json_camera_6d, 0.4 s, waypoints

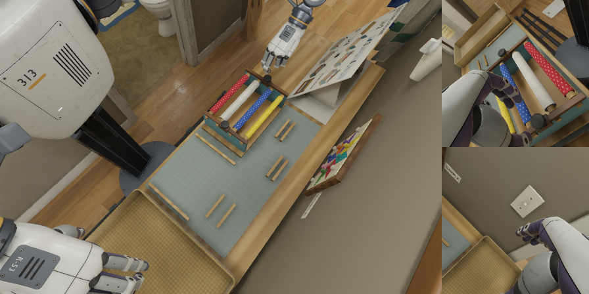R -172 159 333, 2 37 93, 90 41 -18, 96, tips 15 -12 123, 21 106 124, 4 106 125, -13 107 122, -28 104 102. L 178 -288 751, 2 37 93, 69 -68 25, 43, tips 15 -18 125, 24 -76 126, 6 -76 125, -10 -40 66, -21 -39 60. Base. Camera 802, -2 -37 -93
{"right": {"position": [-0.172, 0.159, 0.333], "rotation": [0.444, -0.836, 0.322, 0.896, 0.407, -0.177], "gripper": 0.096, "thumb": [0.015, -0.012, 0.123], "index": [0.021, 0.106, 0.124], "middle": [0.004, 0.106, 0.125], "ring": [-0.013, 0.107, 0.122], "little": [-0.028, 0.104, 0.102]}, "left": {"position": [0.178, -0.288, 0.751], "rotation": [-0.722, -0.639, 0.267, 0.692, -0.677, 0.251], "gripper": 0.043, "thumb": [0.015, -0.018, 0.125], "index": [0.024, -0.076, 0.126], "middle": [0.006, -0.076, 0.125], "ring": [-0.010, -0.040, 0.066], "little": [-0.021, -0.039, 0.060]}, "base": [0.000, 0.000, 0.000]}

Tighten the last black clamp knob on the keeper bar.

{"right": {"position": [-0.172, 0.160, 0.333], "rotation": [0.444, -0.836, 0.322, 0.896, 0.407, -0.177], "gripper": 0.096, "thumb": [0.015, -0.012, 0.123], "index": [0.021, 0.106, 0.124], "middle": [0.004, 0.106, 0.125], "ring": [-0.013, 0.107, 0.122], "little": [-0.028, 0.104, 0.102]}, "left": {"position": [0.180, -0.304, 0.718], "rotation": [-0.874, -0.446, 0.193, 0.485, -0.818, 0.309], "gripper": 0.043, "thumb": [0.015, -0.018, 0.125], "index": [0.024, -0.075, 0.126], "middle": [0.006, -0.076, 0.126], "ring": [-0.010, -0.040, 0.066], "little": [-0.021, -0.039, 0.060]}, "base": [0.000, 0.000, 0.000]}
